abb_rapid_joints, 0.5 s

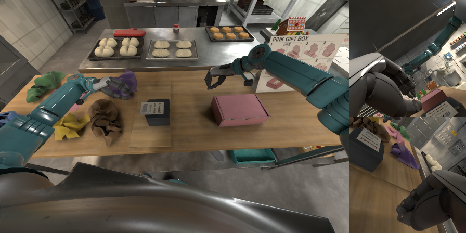R joints 84 25 -86 60 119 -53 -57, 595 -71 138, 4 17 -98, 22 96 17, 0, tips 14 39 123, 22 48 125, 4 49 125. L joints 35 49 -25 62 146 -94 -90, 441 298 161, -2 -83 -56, -12 56 -82, 22, tips 15 -28 125, 21 -65 125, 4 -65 125. Torso joints 348. Base. Camera 123 14 541, 54 11 -83, 19 -98 0
T_ROB_R: MoveAbsJ [84.1,25.0,-85.6,59.6,119.5,-52.8,-57.3], vmax, fine, tool0;
T_ROB_R: g_MoveTo 0.0;
T_ROB_R: Set_thumb [13.7,39.3,123.5];
T_ROB_R: Set_index [21.9,47.8,124.8];
T_ROB_R: Set_middle [4.3,49.1,125.2];
T_ROB_L: MoveAbsJ [35.0,49.4,-24.6,61.8,146.4,-94.1,-89.8], vmax, fine, tool0;
T_ROB_L: g_MoveTo 21.7;
T_ROB_L: Set_thumb [15.3,-28.2,124.7];
T_ROB_L: Set_index [21.2,-64.9,125.0];
T_ROB_L: Set_middle [4.4,-64.9,125.3];
Set_torso [348.1];
Set_base [0.0,0.0,0.0];

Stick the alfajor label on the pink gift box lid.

T_ROB_R: MoveAbsJ [84.1,25.0,-85.6,59.7,119.5,-52.8,-57.2], vmax, fine, tool0;
T_ROB_R: Set_thumb [15.0,42.4,123.2];
T_ROB_R: Set_index [22.3,49.9,124.8];
T_ROB_R: Set_middle [4.3,48.6,125.0];
T_ROB_L: MoveAbsJ [33.9,43.8,-25.8,54.9,142.3,-95.7,-96.6], vmax, fine, tool0;
T_ROB_L: g_MoveTo 21.9;
T_ROB_L: Set_thumb [15.4,-28.2,124.8];
T_ROB_L: Set_middle [4.4,-65.1,125.4];
Set_base [0.0,0.3,0.0];
